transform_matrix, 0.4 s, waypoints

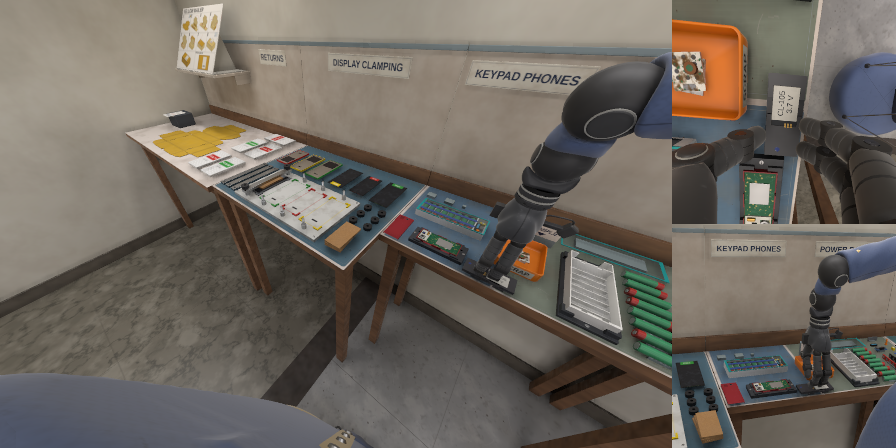R 621 -84 48, -1 1 -100, -99 10 1, 36, tips 0 -32 177, 15 26 178, -15 26 178. Camera 127 40 471, 64 41 -65, 53 -85 -1
matrix: -0.101 -0.995 -0.009 0.621 -0.995 0.101 0.014 -0.084 -0.013 0.010 -1.000 0.048; gripper: 0.036; thumb: 0.000 -0.032 0.177; index: 0.015 0.026 0.178; middle: -0.015 0.026 0.178

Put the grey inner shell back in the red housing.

matrix: -0.130 -0.991 -0.011 0.620 -0.991 0.130 0.010 -0.086 -0.009 0.012 -1.000 0.043; gripper: 0.025; thumb: 0.000 -0.025 0.176; index: 0.015 0.024 0.177; middle: -0.015 0.023 0.177
